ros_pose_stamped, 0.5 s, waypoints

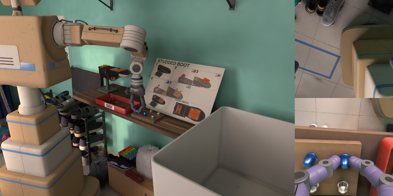R 151 -528 782, 0 0 -100, 41 91 0, 9, tips 0 -12 147, 0 14 147. L 272 218 727, 0 0 -100, 0 -100 0, 126, tips 0 75 146, 0 -74 147. Base. Camera -911 -860 1269, 91 24 -35, 25 -97 0
right_pose: {position: {x: 0.1509, y: -0.5282, z: 0.7824}, orientation: {x: -0.207, y: -0.978, z: 0.001, w: 0.001}}
right_gripper: {position: 0.0093}
right_thumb: {thumb_x: 0.0000, thumb_y: -0.0123, thumb_z: 0.1467}
right_index: {index_x: 0.0000, index_y: 0.0135, index_z: 0.1470}
left_pose: {position: {x: 0.2720, y: 0.2179, z: 0.7268}, orientation: {x: -1.000, y: 0.000, z: 0.001, w: 0.001}}
left_gripper: {position: 0.1261}
left_thumb: {thumb_x: 0.0000, thumb_y: 0.0746, thumb_z: 0.1460}
left_index: {index_x: 0.0000, index_y: -0.0741, index_z: 0.1465}
base: {forward: 0.0000, left: 0.0000, turn_left: 0.000}

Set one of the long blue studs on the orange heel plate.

right_pose: {position: {x: 0.1513, y: -0.5286, z: 0.8057}, orientation: {x: -0.207, y: -0.978, z: -0.010, w: -0.028}}
right_gripper: {position: 0.0000}
right_thumb: {thumb_x: 0.0000, thumb_y: 0.0095, thumb_z: 0.1348}
right_index: {index_x: 0.0000, index_y: -0.0182, index_z: 0.1293}
left_pose: {position: {x: 0.2720, y: 0.2178, z: 0.7269}, orientation: {x: -1.000, y: 0.000, z: 0.001, w: 0.000}}
base: {forward: 0.0000, left: 0.0001, turn_left: 0.000}
